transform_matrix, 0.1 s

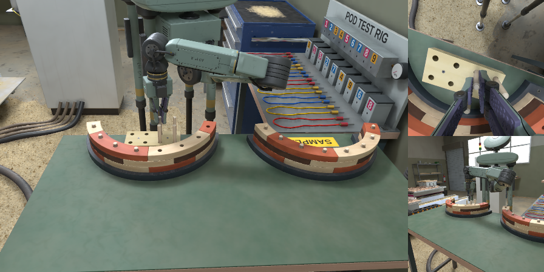R 379 -208 75, 0 0 -100, 6 100 0, 9. Base. Camera 1244 -490 636, -72 38 -58, 44 90 4
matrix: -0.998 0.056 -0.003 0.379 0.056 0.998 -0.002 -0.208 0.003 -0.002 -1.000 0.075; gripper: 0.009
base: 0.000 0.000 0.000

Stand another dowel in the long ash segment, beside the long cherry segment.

matrix: -0.998 0.056 -0.003 0.379 0.056 0.998 -0.002 -0.208 0.003 -0.002 -1.000 0.102; gripper: 0.000
